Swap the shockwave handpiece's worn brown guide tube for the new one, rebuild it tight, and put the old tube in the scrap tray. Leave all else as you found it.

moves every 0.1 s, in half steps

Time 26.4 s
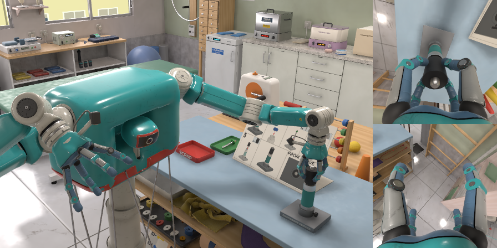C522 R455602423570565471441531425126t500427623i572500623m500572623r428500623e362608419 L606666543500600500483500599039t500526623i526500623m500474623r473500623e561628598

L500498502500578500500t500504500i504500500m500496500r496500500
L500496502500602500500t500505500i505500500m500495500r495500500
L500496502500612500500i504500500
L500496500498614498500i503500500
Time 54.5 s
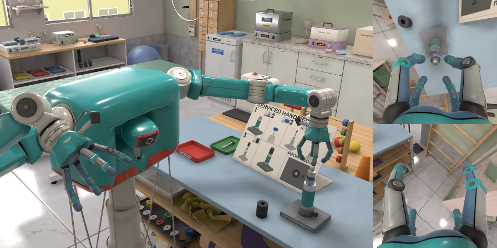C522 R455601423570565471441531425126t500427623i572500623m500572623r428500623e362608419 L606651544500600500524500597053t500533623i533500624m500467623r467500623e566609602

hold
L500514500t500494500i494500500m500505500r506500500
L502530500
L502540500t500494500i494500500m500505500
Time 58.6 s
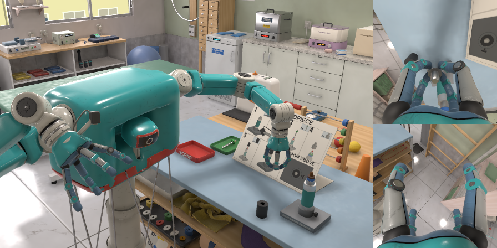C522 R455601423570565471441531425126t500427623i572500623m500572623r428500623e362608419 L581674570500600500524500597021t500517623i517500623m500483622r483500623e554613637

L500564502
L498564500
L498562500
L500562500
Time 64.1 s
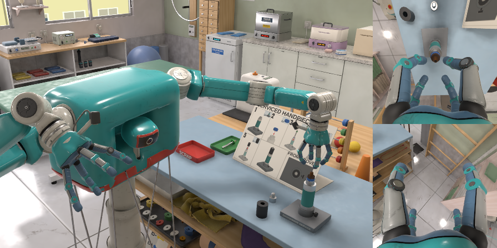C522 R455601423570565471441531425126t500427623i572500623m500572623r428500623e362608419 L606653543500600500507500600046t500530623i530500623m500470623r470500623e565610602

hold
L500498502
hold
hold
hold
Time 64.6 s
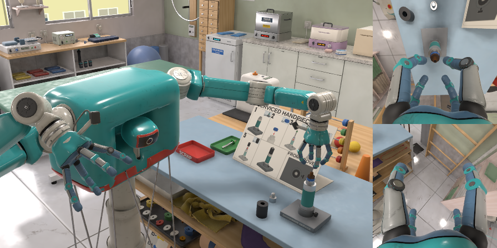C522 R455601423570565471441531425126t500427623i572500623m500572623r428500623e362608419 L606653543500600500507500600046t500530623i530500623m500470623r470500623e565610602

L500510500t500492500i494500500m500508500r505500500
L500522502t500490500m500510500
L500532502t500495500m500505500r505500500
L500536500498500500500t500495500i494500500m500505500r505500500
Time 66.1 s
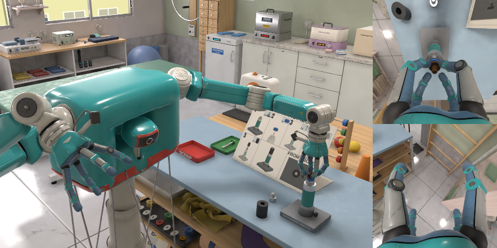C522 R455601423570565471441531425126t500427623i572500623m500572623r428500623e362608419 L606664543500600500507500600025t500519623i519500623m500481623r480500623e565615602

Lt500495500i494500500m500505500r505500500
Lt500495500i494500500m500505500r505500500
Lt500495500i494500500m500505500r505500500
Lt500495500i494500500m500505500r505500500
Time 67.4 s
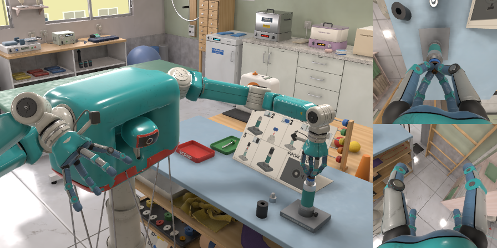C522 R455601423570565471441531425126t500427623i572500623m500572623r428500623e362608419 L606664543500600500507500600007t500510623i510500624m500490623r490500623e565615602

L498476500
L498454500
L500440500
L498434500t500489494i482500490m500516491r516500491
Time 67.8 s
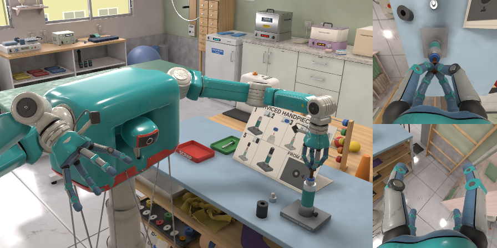C522 R455601423570565471441531425126t500427623i572500623m500572623r428500623e362608419 L606655543500600500507500600007t500510623i510500624m500490623r490500623e565612602

L498430500t500488493i480500488m500518489r517500489
L498428500t500486491i478500486m500520487r519500487
L497428503r520500486
L490434510r520500487e503452512
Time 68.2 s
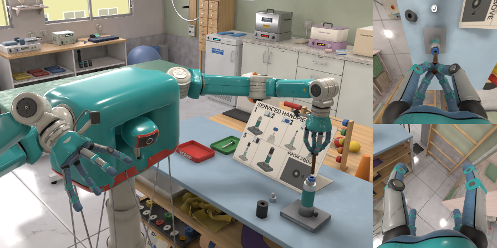C522 R455602423570565471441531425126t500427623i572500623m500572623r428500623e362608419 L606640544500600500507500600006t500509623i510500624m500490623r490500622e566605602

L471456537505500503500e497454544
L451480566508500507500e492462575
L437504579508500509500e482472586
L434520582510500510500e477484585
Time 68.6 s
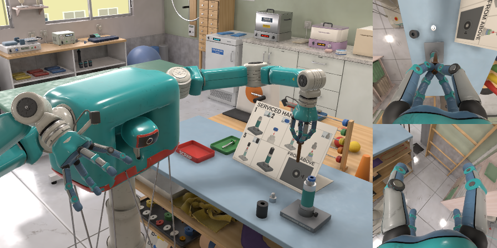C522 R455602423570565471441531425126t500427623i572500623m500572623r428500623e362608419 L595638558496600505507495600006t500509623i510500624m500490623r490500623e564596616

L434528582513500514500
L435530579516500515500
L435534579516500515500
L438534581516500515500
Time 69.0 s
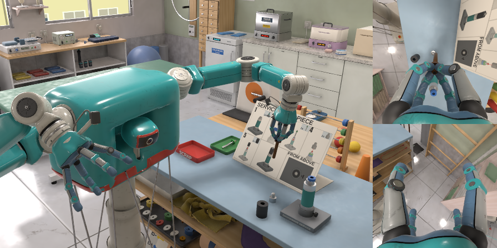C522 R455601423570565471441531425126t500427623i572500623m500572623r428500623e362608419 L582644573487598515508486599006t500509623i510500624m500490623r490500623e558594631

L437534579517500515500
L437534579520500516500
L437532579520500516500
L439532579518500517500
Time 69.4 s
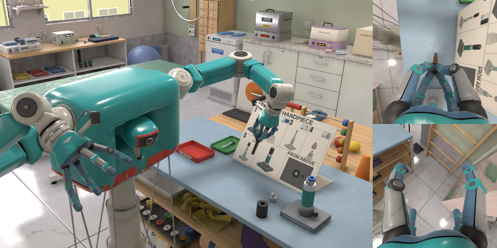C522 R455601423570565471441531425126t500427623i572500623m500572623r428500623e362608419 L566653594474592530510472595006t500509623i510500624m500490623r490500622e552592642

L437534579518500517500
L437534579520500518500i477500485m501521486r519500488
L437534579520500518500
L437536579520500516500
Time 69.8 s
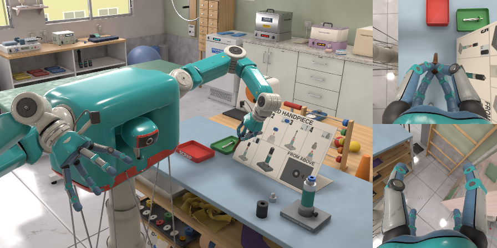C522 R455601423570565471441531425126t500427623i572500623m500572623r428500623e362608419 L552661611463582543515460590006t500509623i510500624m500490623r490500623e545589649

L437536579520500516500
L437534579520500516500
L437534579518500517500
L439534579518500517500
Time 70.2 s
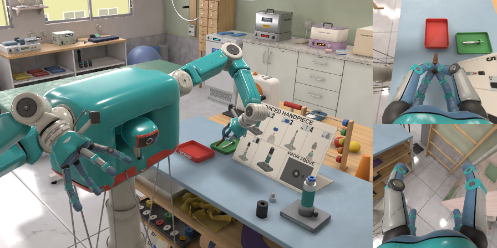C522 R455601423570565471441531425126t500427623i572500623m500572623r428500623e362608419 L537669629453570554521450584006t500509623i510500624m500490623r490500623e541587653

L437534579517500515500
L438536581517500515500
L438534581517500515500
L435534579515500513500
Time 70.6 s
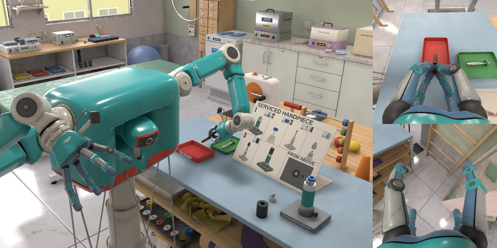C522 R455601423570565471441531425126t500427623i572500623m500572623r428500623e362608419 L523676647446557562527442577006t500509623i510500624m500490623r490500623e538588656

L435534579515500511500
L439536579512500510500m501520487
L445540569510502508500m501520487
L455544557510502508500m501520487
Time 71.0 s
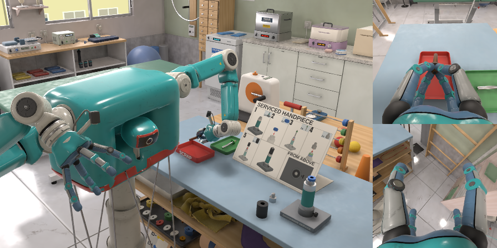C522 R455601423570565471441531425126t500427623i572500623m500572623r428500623e362608419 L510685663442547567532437571006t500509623i510500624m500490623r490500623e536593658

L473546535m501521487
L489542515502500502500m501521487
L497524505m501521486
L498506500m501521486
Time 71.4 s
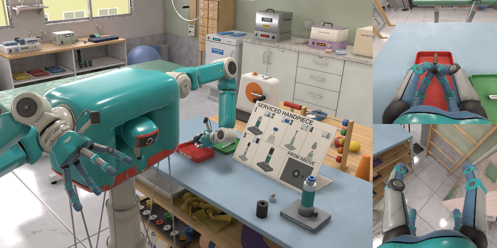C522 R455601423570565471441531425126t500427623i572500623m500572623r428500623e362608419 L508692666441544568533437570006t500509623i510500624m500490623r490500623e537602659

Lm501521486
Lm501521486
Lm501521487
Lm501521487
Lm501521487
Lm501521487
L500498500m501521486
L498502498m502521487
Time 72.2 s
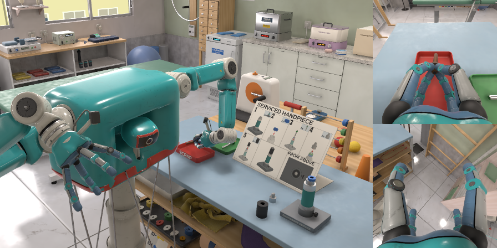C522 R455601423570565471441531425126t500427623i572500623m500572623r428500623e362608419 L508692666441545568533437570006t500509623i510500624m500490623r490500623e537602659

L495504497m502521487
L495506497m502521487
L498508498m502521487
L498510498m502521486
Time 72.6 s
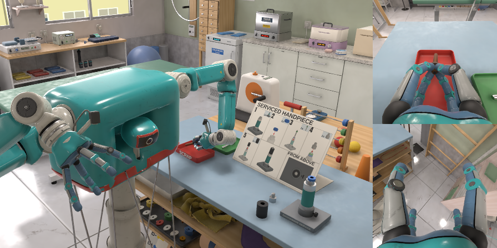C522 R455601423570565471441531425126t500427623i572500623m500572623r428500623e362608419 L507695666441545568533437570006t500509623i510500624m500490623r490500623e537604659

L498508498m502521486
L500508500m502521486r519500489
L500508502m502521487
L500508500m502521487
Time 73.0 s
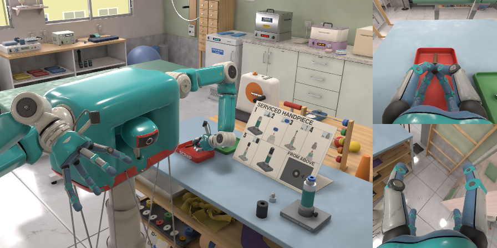C522 R455601423570565471441531425126t500427623i572500623m500572623r428500623e362608419 L507697666441545568533437570006t500509623i510500624m500490623r490500623e537606659

L500508500m502521486
L500508500m502521486
L500508500m502521486
L500506500m502521486
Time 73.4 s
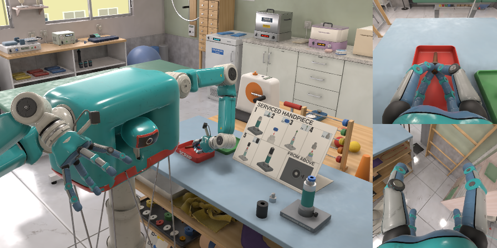C522 R455601423570565471441531425126t500427623i572500623m500572623r428500623e362608419 L507699666441545568533437570006t500509623i510500624m500490623r490500623e537608658

Lm502521486r519500488
L498500500m502521486
Lm502521486
Lm502521486
L500498500498500502500t500493497i488500494m501511494r510500495
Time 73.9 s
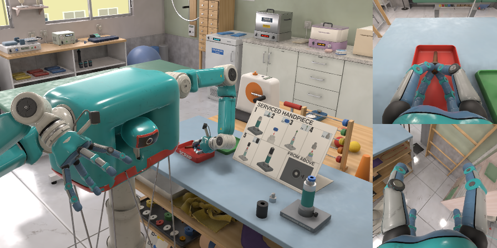C522 R455601423570565471441531425126t500427623i572500623m500572623r428500623e362608419 L507699666441544568533437570006t500509623i510500624m500490623r490500623e537609658

Lt500501500i499500500m500501500r501500500
L500498500498502502500t500502500i501500500m500499500r499500500
Lt500503500i503500500m500498500r497500500
Lt500503499i503500499m500497499r497500499
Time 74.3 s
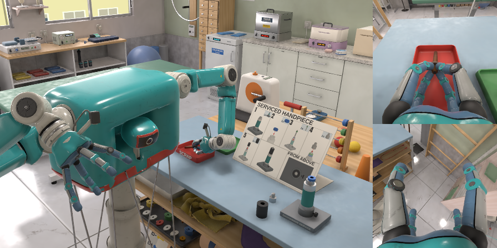C522 R455601423570565471441531425126t500427623i572500623m500572623r428500623e362608419 L507700666441544568535438570011t500512623i512500624m500487623r488500624e537609658

Lt500507500i509500499m500492499r492500499
Lt500515500i516500499m500484499r485500499
Lt500517500i518500499m500482500r482500500
L502490498t500513500i514500500
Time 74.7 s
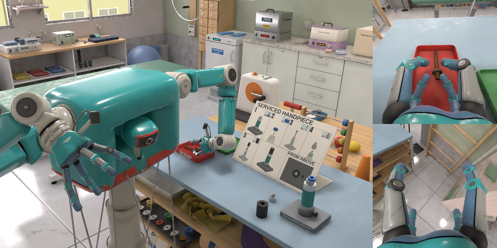C522 R455601423570565471441531425126t500427623i572500623m500572623r428500623e362608419 L507699666441544568535438570041t500527623i526500623m500473623r474500623e537609658

L507476492502498498500t500507500
L510460488m500497500r497500500
L512448487500500498500
L518440496486506501500
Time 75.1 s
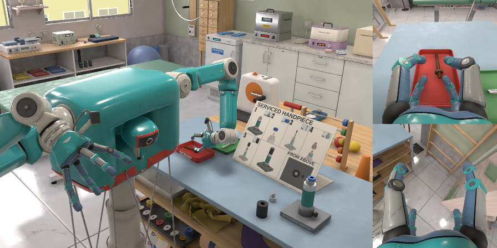C522 R455601423570565471441531425126t500427623i572500623m500572623r428500623e362608419 L509690663442546567534438571050t500532623i532500623m500468623r468500623e537602658

L529436510469514507500
L545450529451524509500
L565474547437536510500
L573492556432544508500
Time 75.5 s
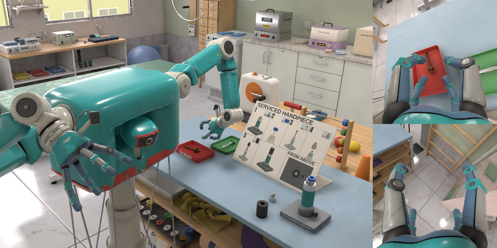C522 R455601423570565471441531425126t500427623i572500623m500572623r428500623e362608419 L521683670451567556553472580050t500532623i532500623m500468623r469500623e532580658

L569498555436548506500
L564498552439550503500
L557496545449550499500
L552496542454548496500
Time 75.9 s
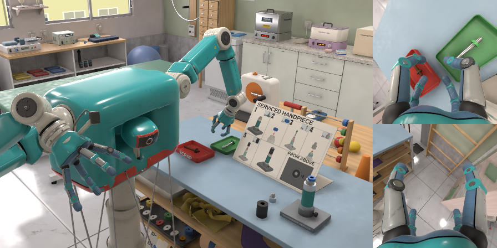C522 R455601423570565471441531425126t500427623i572500623m500572623r428500623e362608419 L535683680467587537579504561050t500532623i532500623m500468623r469500623e528569656

L547498539458546495500
L547500537466544493500
L544498533470542492500e488508513
L542498534472540492500
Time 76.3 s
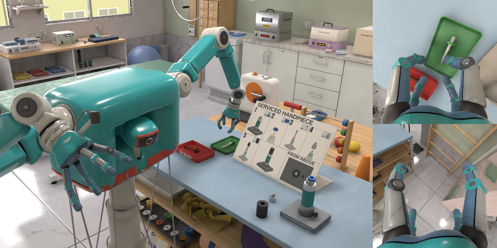C522 R455601423570565471441531425126t500427623i572500623m500572623r428500623e362608419 L545684688481596520594512531050t500532623i532500623m500468623r469500623e526568658

L544504535473540489500
L547510539475540487500
L544518532477536487500
L526530517483528489500
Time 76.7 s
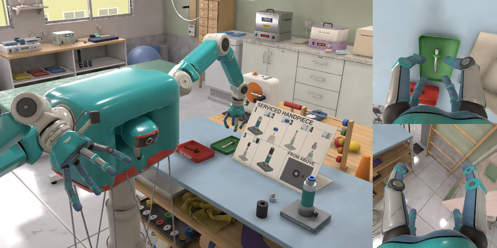C522 R455601423570565471441531425126t500427623i572500623m500572623r428500623e362608419 L555687695494600506600506503050t500532623i532500623m500468623r469500623e527575660

L510528508490518494500
L503514503
L500502500500502498500
hold
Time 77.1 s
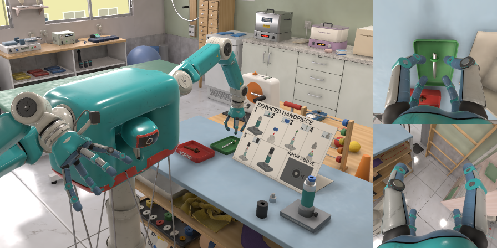C522 R455601423570565471441531425126t500427623i572500623m500572623r428500623e362608419 L556691696496600504600504497050t500532623i532500623m500468623r469500623e530579660

hold
hold
L495518497t500495500i495500500m500504500r505500500
L489538496
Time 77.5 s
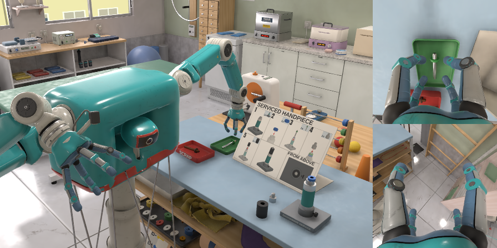C522 R455601423570565471441531425126t500427623i572500623m500572623r428500623e362608419 L555694695496600503600504497047t500530623i530500623m500470623r470500623e530580660

L487554497
L491562496t500499500i499500500r501500500
L495556497t500496498i494500498m500506498r506500498
L498542498t500499500i498500500m500502500r501500500
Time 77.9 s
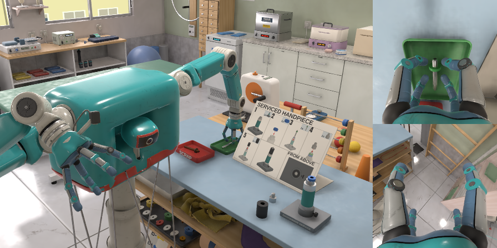C522 R455601423570565471441531425126t500427623i572500623m500572623r428500623e362608419 L553706695496600503600504498038t500525622i526500622m500474622r475500622e535590659

L498522500t500496499i493500498m500506499r507500498
L498506500t500491497i487500495m500512496r513500495
Lt500501501i501500501m500499501r499500501
hold
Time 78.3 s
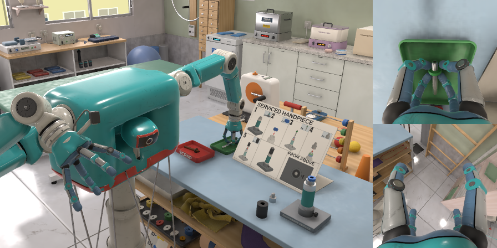C522 R455601423570565471441531425126t500427623i572500623m500572623r428500623e362608419 L553708695496600504600504498028t500521622i519500621m500480621r481500621e536593659

Li509500503m500493503
Li505500501
L500498500i502500500
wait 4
L502498500
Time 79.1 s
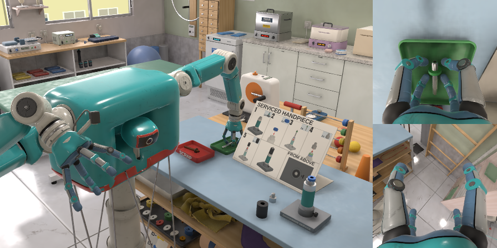C522 R455601423570565471441531425126t500427623i572500623m500572623r428500623e362608419 L553708694496600504600504498038t500526623i526500623m500474623r475500623e536593659

hold
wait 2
Lt500495500i496500500m500505500r505500500
L500498502
Lt500494500i496500500m500505500r505500500
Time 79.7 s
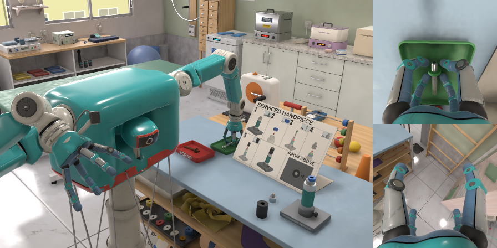C522 R455601423570565471441531425126t500427623i572500623m500572623r428500623e362608419 L554708695496600504600504498030t500522623i523500623m500478623r478500623e536594659

Lt500494500i496500500m500506500r505500500
Lt500495500i496500500m500505500r505500500
Lt500495500i496500500m500505500r505500500
Lt500495500i495500500m500506500r505500500
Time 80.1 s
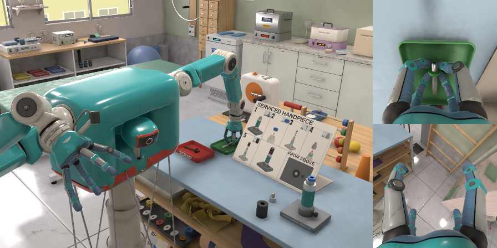C522 R455601423570565471441531425126t500427623i572500623m500572623r428500623e362608419 L554708695496600504600504498020t500516623i519500623m500483624r483500623e536594659

Lt500495500i495500500m500506500r505500500
Lt500500499i495500500m500501499r506500499
Li495500500m500500499r501500499
Lt500491495i490500495m500513493r511500494
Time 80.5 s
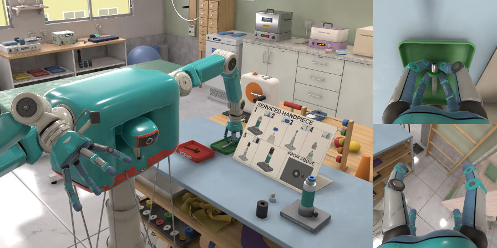C522 R455601423570565471441531425126t500427623i572500623m500572623r428500623e362608419 L554708695496600504600504498018t500515623i515500624m500484624r485500624e536594659

Lt500483492i481500489m500524487r521500488
Li481500488m500524487r522500487
Lt500489494i486500491m500518489r518500489
Lt500489494i487500492m500517490
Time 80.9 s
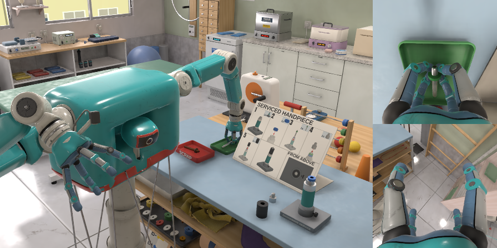C522 R455601423570565471441531425126t500427623i572500623m500572623r428500623e362608419 L554708695496600504600504498007t500510622i510500621m500489622r490500622e536594659

L500494500
L500480500
L498462500
L498450502
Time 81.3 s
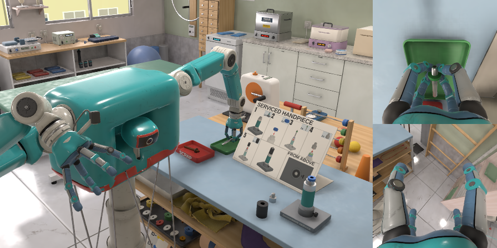C522 R455601423570565471441531425126t500427623i572500623m500572623r428500623e362608419 L553703695496600504600504498007t500510622i510500621m500489622r490500622e535590659

L498446502t500488493m500519489r518500489
L498450500t500486491i484500490m500521486r521500486
L500456500t500484490i482500488m500524484r523500484
L500472500t500483489i481500487m500525483r524500483
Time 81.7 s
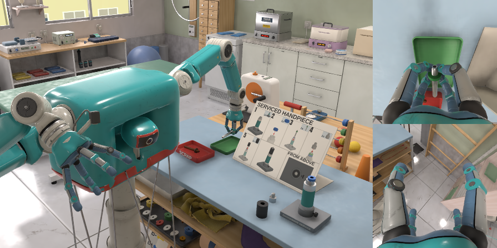C522 R455601423570565471441531425126t500427623i572500623m500572623r428500623e362608419 L553694695497600504600504498006t500509621i510500621m500490622r490500621e531581660

hold
hold
hold
hold
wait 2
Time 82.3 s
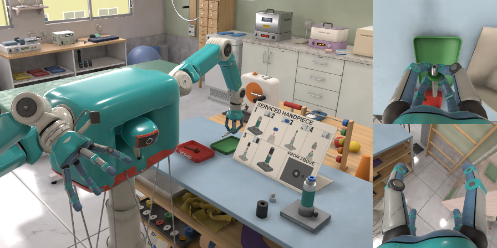C522 R455601423570565471441531425126t500427623i572500623m500572623r428500623e362608419 L554693695496600504600504497006t500509621i510500620m500490622r490500621e530580660

L487488495500502498500
L473476487497504497500
L460464474497506495500i482500488
L452456459494508493500e450440505
